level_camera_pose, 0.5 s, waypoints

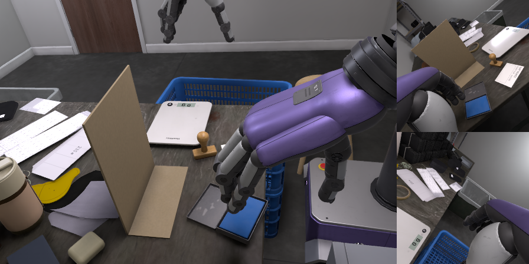R -36 338 951, 0 100 0, -97 0 25, 168, tips 26 -18 216, 37 182 218, 7 183 219, -22 184 213, -49 181 180. L 110 419 376, 1 100 -2, 97 -2 -24, 119, tips 26 -9 218, 37 -155 219, 7 -155 219, -22 -156 213, -48 -158 190. Camera 546, -6 60 80, 100 10 0
R491585488500600500403500525168t500500500i500500500m500500500r500500500l500500500 L527605344501600498597498476119t500500500i500500500m500500500r500500500l500500500

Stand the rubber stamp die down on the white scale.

L506602387500600499576499435120t500501500
